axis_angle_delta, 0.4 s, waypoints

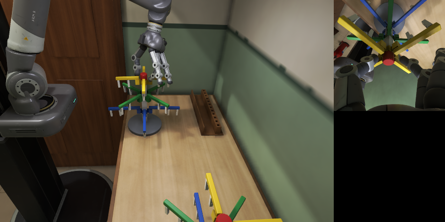R 479 107 293, -22 -26 -94, 74 -67 1, 53, tips 0 -40 176, 30 115 165, 0 37 178, -30 112 167. Base. Camera 512 -699 675, 7 81 -58, 100 -6 4

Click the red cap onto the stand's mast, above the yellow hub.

position: 0.0 0.0 0.4; gripper: 5.5; thumb: 0.0 -0.1 0.0; index: 0.0 0.9 -0.8; middle: 0.0 0.2 0.0; ring: 0.0 1.2 -0.9
base: 0.0 0.0 0.0
